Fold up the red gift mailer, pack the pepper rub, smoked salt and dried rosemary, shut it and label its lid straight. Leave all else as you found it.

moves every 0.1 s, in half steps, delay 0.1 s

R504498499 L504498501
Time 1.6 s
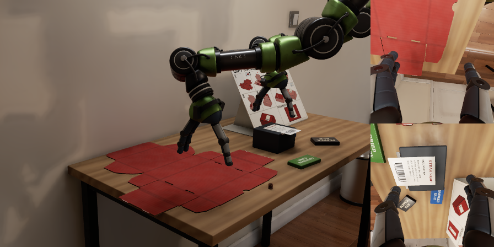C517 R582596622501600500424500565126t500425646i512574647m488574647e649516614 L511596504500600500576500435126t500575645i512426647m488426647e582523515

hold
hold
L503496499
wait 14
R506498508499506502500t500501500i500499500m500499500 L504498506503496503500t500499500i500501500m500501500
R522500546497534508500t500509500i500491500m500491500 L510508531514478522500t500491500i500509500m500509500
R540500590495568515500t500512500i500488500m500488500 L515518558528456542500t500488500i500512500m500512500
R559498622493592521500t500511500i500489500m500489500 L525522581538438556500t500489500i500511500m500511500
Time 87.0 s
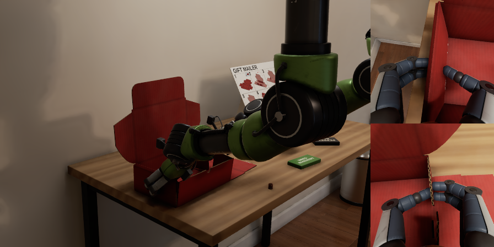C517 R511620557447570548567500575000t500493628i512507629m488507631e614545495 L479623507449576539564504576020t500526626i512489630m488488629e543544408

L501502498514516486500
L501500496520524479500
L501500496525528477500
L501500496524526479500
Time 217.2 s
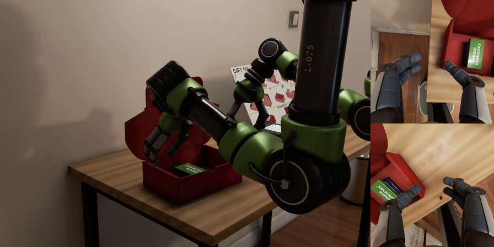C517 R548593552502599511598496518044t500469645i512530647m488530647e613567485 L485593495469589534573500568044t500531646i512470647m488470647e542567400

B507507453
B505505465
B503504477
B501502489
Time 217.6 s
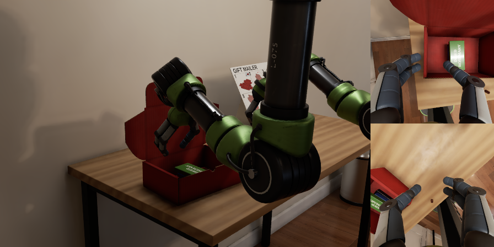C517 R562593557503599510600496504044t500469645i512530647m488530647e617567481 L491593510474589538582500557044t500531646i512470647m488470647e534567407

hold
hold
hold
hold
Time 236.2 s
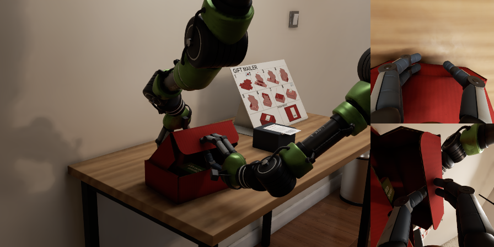C517 R512594516441463572523407472000t500494644i512511645m488512645e610537477 L490612552492597521579493561044t500531645i512470647m488469647e512521457

R527498471473508480500t500499500i500501500m500501500
R528494469465504473500t500498500i500502500m500502500
R528488468460502469500t500497500i500503500m500504500
R531484460456500468500t500496500i500503500m500504500 Lm500502500
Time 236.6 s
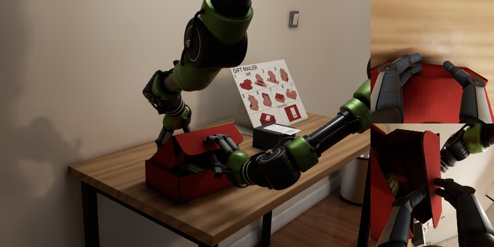C517 R515594512441477578513403482003t500493644i512513645m488513645e618538478 L490612551492597521578493562043t500531645i512470647m488472646e512522457

R536482451454498467500t500486501i500510501m500510501
R541478444454498469500t500478501i500521500m500518501
R538460452450504474500t500474501i500528500m500523501 Lm500500501
R532438463446510479500t500481500i500517500m500516500 Lm500499501
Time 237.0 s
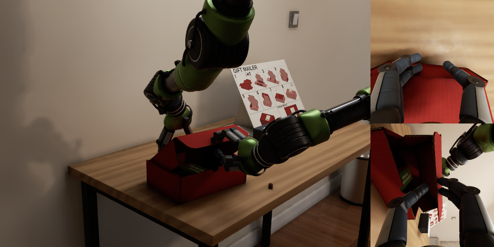C517 R521592506440509580495400507026t500480645i512523646m488523646e631537482 L491612551492598521578493562042t500531645i512470647m488473646e512522457

R522418480442514484500i500506500m500507500
R510408495441514486500i500499500 Lm500498500
R499404510445514489500
R490406522448514490500 Lm500498500
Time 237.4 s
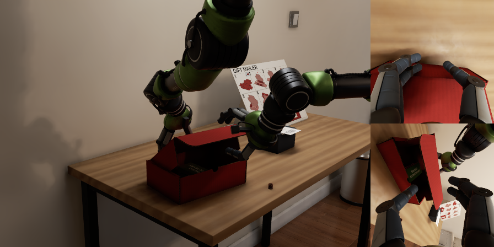C517 R526582501448540575486409538060t500462645i512539646m488538647e637536482 L491612551492598521578493562043t500531645i512470647m488472647e512522457

R480418540446516490500
R470434555443518486500 Lm500498500
R456462571437518486500
R451486580437518486500 Lm500498500
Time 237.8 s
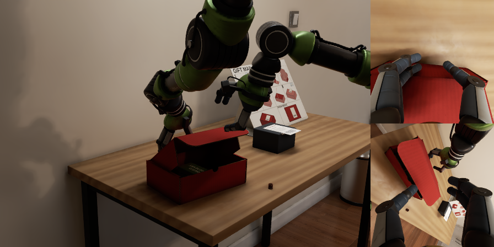C517 R523569507458565563485427566060t500461645i512539646m488538647e628537478 L491612551492598521578493562043t500531645i512470647m488471647e512522457

R462498565453514490500
hold
hold
hold
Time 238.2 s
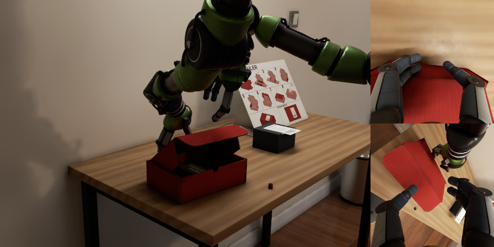C517 R517568517467584544487450586060t500461645i512539646m488538647e611537481 L491612551492598521578493562044t500531645i512470647m488470647e512522456

Lm500501500
R501500498
R501516498
R504542495
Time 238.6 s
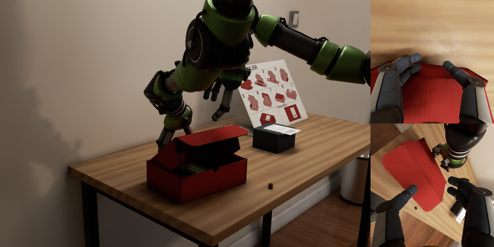C517 R517568517467584543487451586060t500461645i512539646m488538647e611537481 L491612551492597521578493562044t500531645i512470647m488470647e513522456

R507564492500502500500
R510574491
R507570492
R503562499
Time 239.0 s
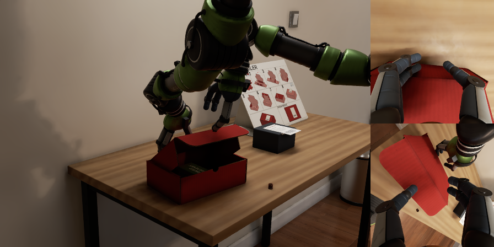C517 R517576517468584544488451586060t500461645i512539646m488538647e614538480 L491612551492598521578493562044t500531645i512470647m488470647e513522456

R496552505
R492548512
R488544517
R484540522t500499500 L501498498
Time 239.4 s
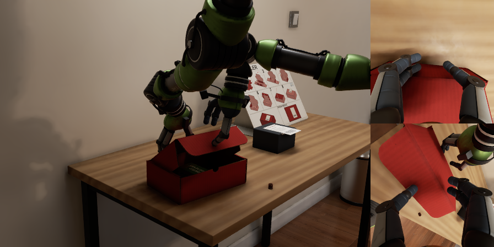C517 R517586517468584543488451586060t500461645i512539646m488538647e614538480 L491612551492597521578493562044t500531645i512470647m488470647e512522456

R483538526
R481538525t500500501
R484534520
hold
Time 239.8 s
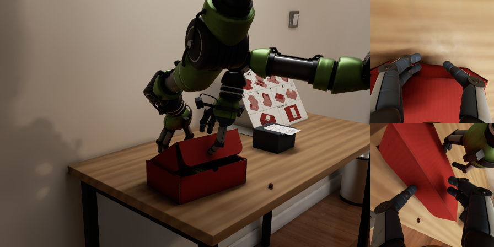C517 R514593521468584543488451586062t500459645i512539646m488538647e611537481 L491612551492597521578493562043t500531645i512470647m488470647e512522456

Rt500502500
Rt500503500 Lm500499500
hold
Rt500503500
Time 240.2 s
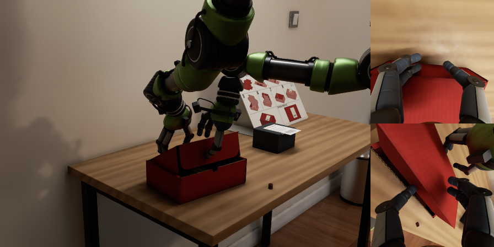C517 R513595523468584543488451586062t500459646i512539646m488538647e609537482 L491612551492597521578493562043t500531645i512470647m488470647e512522456

R499502502
R497512501t500503500
R498524499t500503500
R501532496t500503500
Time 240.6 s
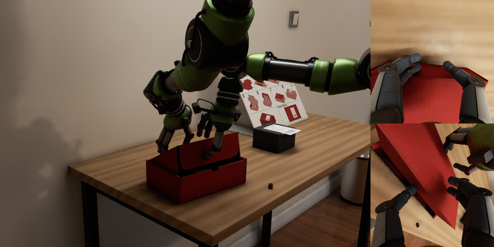C517 R513596523468584543488451586061t500460645i512539646m488538647e609537482 L491612551492597521578493562044t500531645i512470647m488470647e512522456

R505532493501498498500
R511524493496484486500
R515514495490470473500
R518508498485460463500
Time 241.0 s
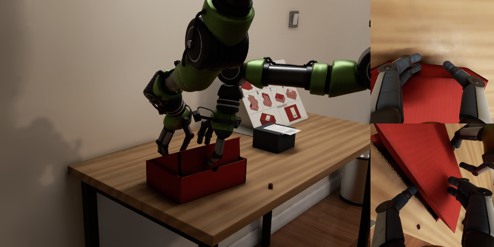C517 R514601522469586541482453586060t500461645i512539646m488539647e609537482 L491612551492597521578493562044t500531645i512470647m488470647e512522456

R517508500484458462500
R517518495488470473500
R516530491t500501500
R513538488496494492500t500499500m500497500
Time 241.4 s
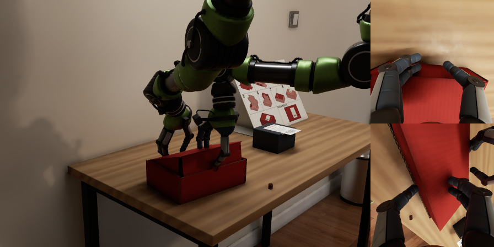C517 R516603521478593529457464583059t500463646i512539646m488540646e601536486 L491612551492598521578493562044t500531645i512470647m488470647e512522456

R510540491t500498500
R507538492m500496500
R506534494
R506524496m500495500
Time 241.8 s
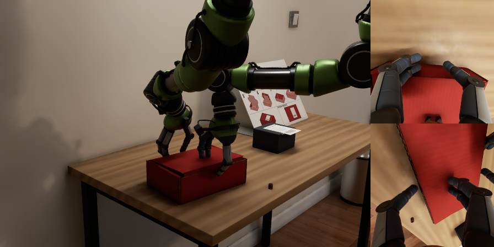C517 R518609520480594528455466583061t500461646i512539646m488540647e600535486 L491612551492597521578493562044t500531645i512470647m488470647e513522456

hold
Rm500494500
R503504497
Rm500493500
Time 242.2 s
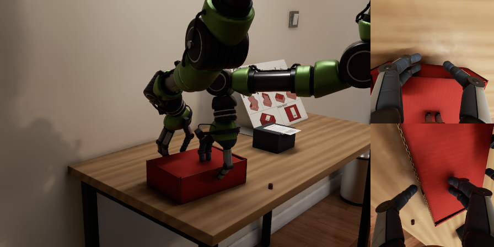C517 R518611520479594528455465582062t500461646i512539646m488541647e600535486 L491612551492597521578493562044t500531645i512470647m488470647e513522456

Rm500492500
hold
Rm500491500
R511486500t500508500i500492500m500490500 L501496498
R525454500t500512500i500488500m500487500 L500492500
R553442517500498500500t500511500i500488500m500488500 L500488500
R589452542504494501500t500505500i500495500m500495500 L500486500
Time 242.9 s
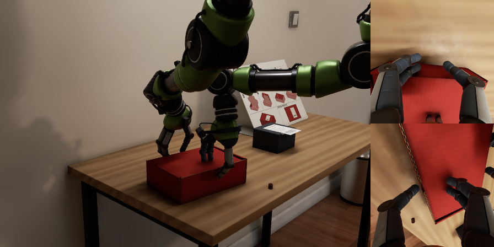C517 R519609520480594528455466583049t500467646i512533646m488533647e601536486 L491612551492598521578493562044t500531645i512470647m488470647e513522456

R621478566506492502500t500501500i500499500m500499500 L497468497497500501500
R638494578506492502500t500507498i500496499m500495499 L489438494494500500500
R642500584506492502500t500502500i500498500m500497500 L483420477487500500500
R642502586508492501500t500506498i500496499m500495499 L476424447484502498500
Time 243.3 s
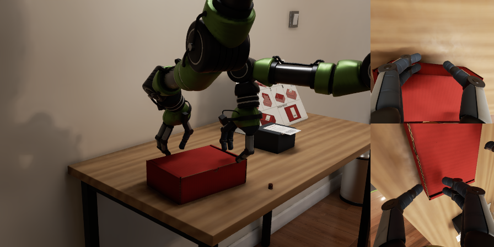C517 R536603529477593529452464580037t500474645i512527646m488527647e613537481 L490607551492598520578494562044t500531645i512470647m488470647e513523454

R640504590513492505500t500498501i500500501m500500501 L475444415482502498500
R637504593519490511500 L474466393484502498500
R633506598529490519500m500501500 L474478381484502498500
R629506603538490526500 L475486377484502498500
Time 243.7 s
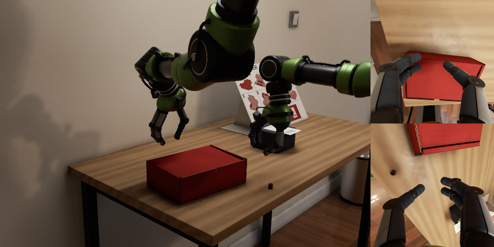C517 R559604544472591532450458576033t500475645i512525647m488525647e622537474 L486597540493599511579499562044t500531645i512470647m488470647e514528446

R627508608544490530500 L481490398485500499500
R623510613548488532500 L489494435
R622512617550488532500 L494498470494500500500
R621512619550490532500
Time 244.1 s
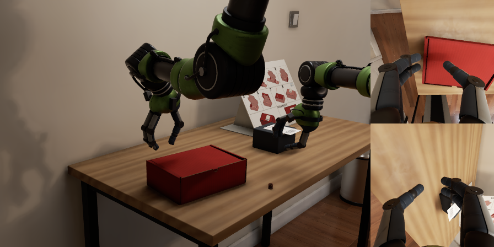C517 R579605562455576547455435561034t500474646i512526647m488525646e623537466 L483595523493600504579503561044t500531645i512470647m488470647e516532436

R621512619548490534500
R623512620548490534500
R600512614543492528500
R556512605533496520500
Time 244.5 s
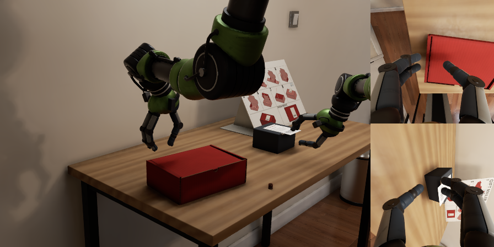C517 R597607582438550560467414538034t500474646i512526647m488525646e618537473 L482595522494600502579504561044t500531645i512470647m488470647e516532436

R518510581521498512500
R500506549
hold
hold
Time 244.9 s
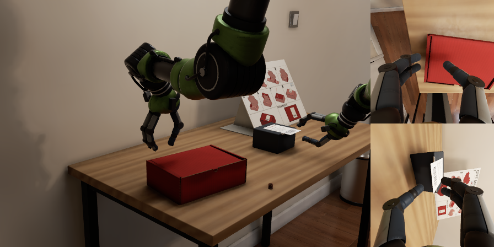C517 R604609597432534564475406524034t500474646i512526647m488525646e620537488 L482595522494600502579504561044t500531645i512470647m488470647e516532436

hold
hold
hold
hold
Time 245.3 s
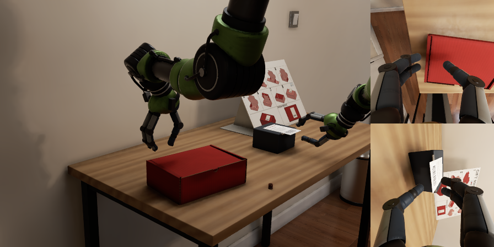C517 R603609597432534565475406523034t500474646i512526647m488525646e620537488 L482595522494600502579504561044t500531645i512470647m488470647e516532436

R487502506t500505500i500494500m500496501
R475506512
R466508518500502500500t500506500i500494500m500495500
R466508518t500505500i500494500m500494500
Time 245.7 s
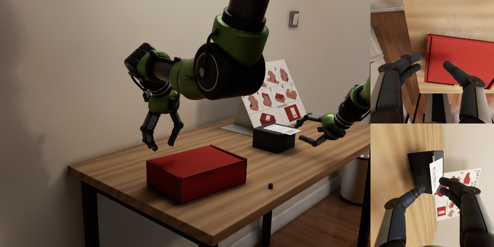C517 R601610599432534565475406523026t500478646i512521647m488522647e620537489 L482595522494600502579504561044t500531645i512470647m488470647e516532436

R475506512t500505500i500494500m500494500
Rt500506500i500494500m500494500
Rt500505500i500494500m500494500
Rt500506500i500494500m500494500
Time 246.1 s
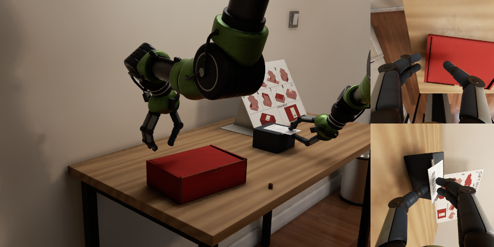C517 R597611601433534565475406524013t500485646i512514647m488515647e620537492 L482595522494600502579504561044t500531645i512470647m488470647e516532436

Rt500506500i500494500m500494500
Rt500506500i500494500m500494500
Rt500506500i500494500m500494500
Rt500505498i500495498m500496498
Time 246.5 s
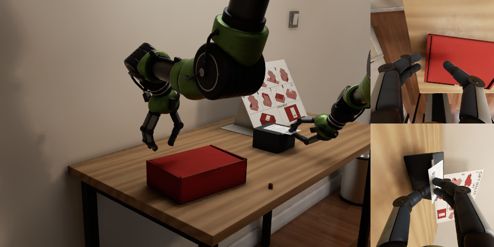C517 R597611601433534565475406524001t500491646i512508648m488509647e620537492 L482595522494600502579504561044t500531645i512470647m488470647e516532436

Rt500516491i500486493m500487493
Rt500526483i500478487m500480488
Rt500528481i500476486m500477487
R502498494t500526482
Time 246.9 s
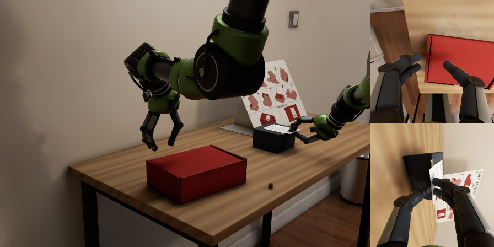C517 R597611601433534566475406524000t500494644i512507647m488507646e620537492 L482595522494600502579504561044t500531645i512470647m488470647e516532436

R508488490t500525483
R514476486
R518466479t500524484
R524456474t500523485i500477487
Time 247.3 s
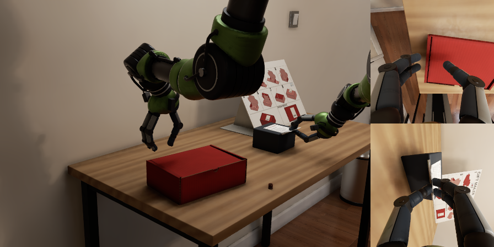C517 R598609601433534565475406524000t500496643i512507646m488507646e620537491 L482595522494600502579504561044t500531645i512470647m488470647e516532436

R524446473
R527440471
R530436470
R523436466
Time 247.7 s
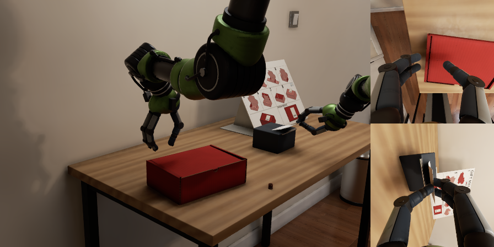C517 R602600596433535565475406524000t500496643i512507646m488507646e619537484 L482595522494600502579504561044t500531645i512470647m488470647e516532436

R479448446491502495500
R427462424482504490500
R386474407476504485500
R372476400472506484500
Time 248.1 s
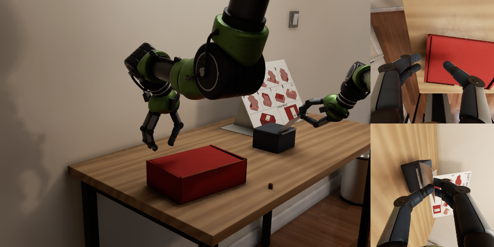C517 R597592587435541564472409530000t500496643i512507646m488507646e618538474 L482595522494600502579504561044t500531645i512470647m488470647e516532436

R368480400472506484500
R368482400472506484500t500522487i500476487
R371488402481506489500
R373492402
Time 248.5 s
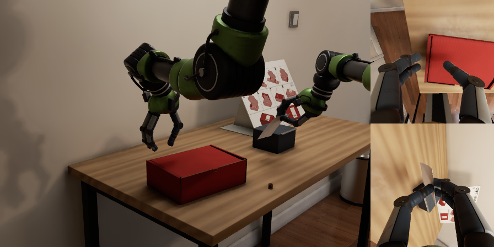C517 R575589571443557559465418546000t500496643i512506646m488507646e621536463 L482595522494600502579504561044t500531645i512470647m488470647e516532436

R378500402503504503500
R379504403515504512500
R381510403524506517500
R383512406528504518500
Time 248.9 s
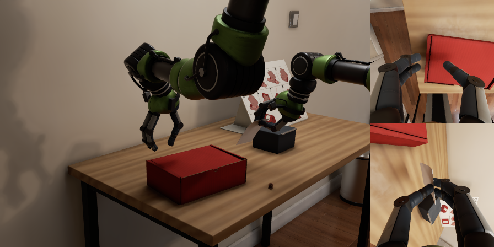C517 R555589555445556562467417545000t500496643i512506646m488507646e631535460 L482595522494600502579504561044t500531645i512470647m488470647e516532436

R383514406529504521500
R381514405529504521500
R379516404529504521500
R379514404527504520500
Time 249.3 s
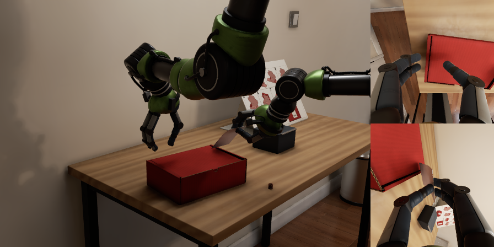C517 R536591541443539572477408531000t500496643i512506646m488507646e639535467 L482595522494600502579504561044t500531645i512470647m488470647e516532436

R379516403528502518500
R386512407526502517500t500521487i500476486m500477487
R418508431519502513500
hold
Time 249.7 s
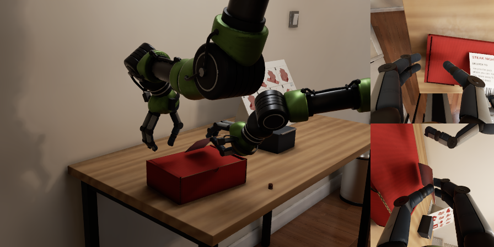C517 R516593526442521579487402516000t500496643i512506646m488507646e630537477 L482595522494600502579504561044t500531645i512470647m488470647e516532436

hold
hold
R501498498499498502500
hold
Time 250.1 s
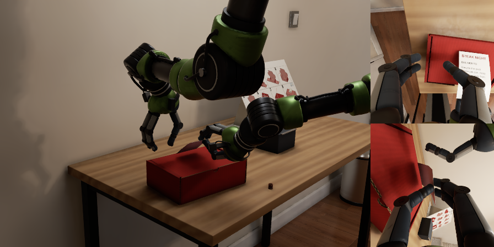C517 R513594523442517579489402514000t500496643i512506646m488507646e625537478 L482595522494600502579504561044t500531645i512470647m488470647e516532436

hold
hold
R503512499 L518500510
R504524499498500499500 L535502521
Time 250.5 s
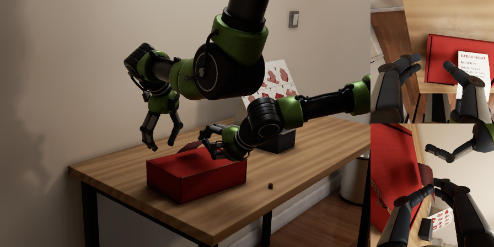C517 R513594523441517579490402514000t500496643i512506646m488507646e625537478 L482595522494600502579504561044t500531645i512470647m488470647e516532436

R504532499494500494500 L550504532
R503532499485500488500 L555506536500502500500
R503528499477500481500 L560510540
R503522499470500477500t500521488i500475485 L563514543
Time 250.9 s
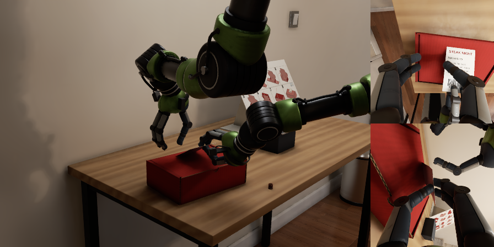C517 R513599523442523578486403519000t500496643i512506646m488507646e624537478 L490596527494600502579504561044t500531645i512470647m488470647e518532438

R503516499464500475500 L565516544
R501512496462500474500 L564520542503502499500
R501512498463500472500 L553532531
R499510497463500472500 L538542520
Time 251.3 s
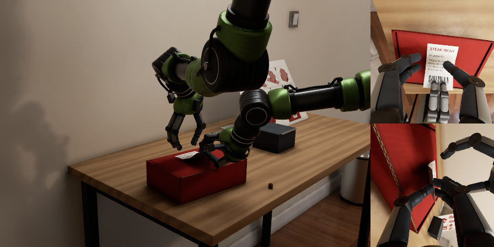C517 R514602523447546571473411537000t500496643i512506646m488507646e621538478 L500599534494600502580504560044t500531645i512470647m488470647e520530442

R498508499463500472500 L522544510
R498506499464500475500 L512538502
R498504499474500483500 L505534498500500500500
L501530496
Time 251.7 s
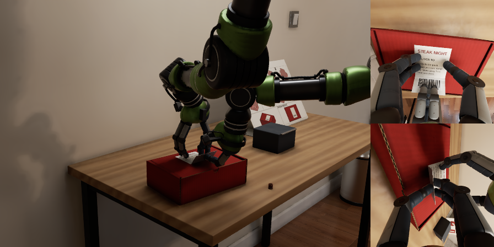C517 R513605523456567560460426554000t500496643i512506646m488507646e615538479 L504606536494600502580503560044t500531645i512470647m488470647e520530445

R501500498495500496500 L501522496
Lt500502501m500501500
hold
Lt500503502
